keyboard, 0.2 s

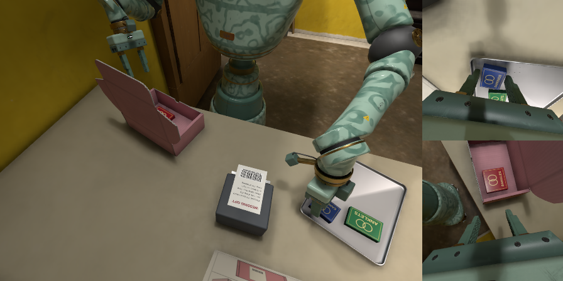R -271 417 616, 17 90 -40, -60 -23 -76, 56. L 268 520 174, 18 97 -19, 74 0 68, 55. Base. Camera 546, -3 81 59, 100 3 0

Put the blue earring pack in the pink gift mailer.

L> w1 x3
